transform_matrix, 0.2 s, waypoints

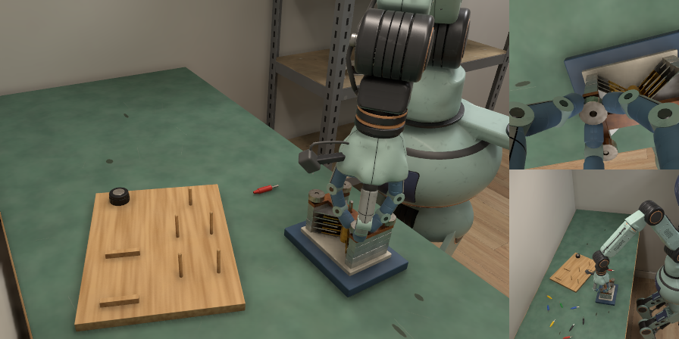R 419 180 99, -1 0 -100, -82 -58 1, 19, tips 0 -18 146, 16 8 146, -14 8 146. Base. Camera 890 457 497, -59 -62 -52, -74 67 3
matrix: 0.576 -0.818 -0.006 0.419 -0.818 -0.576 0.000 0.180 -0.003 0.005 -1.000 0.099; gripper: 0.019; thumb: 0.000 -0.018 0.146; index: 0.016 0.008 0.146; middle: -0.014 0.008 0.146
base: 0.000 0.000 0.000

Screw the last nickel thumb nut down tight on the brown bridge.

matrix: 0.579 -0.815 -0.006 0.420 -0.815 -0.579 0.000 0.180 -0.003 0.005 -1.000 0.099; gripper: 0.003; thumb: 0.000 -0.012 0.143; index: 0.009 0.003 0.143; middle: -0.008 0.002 0.143
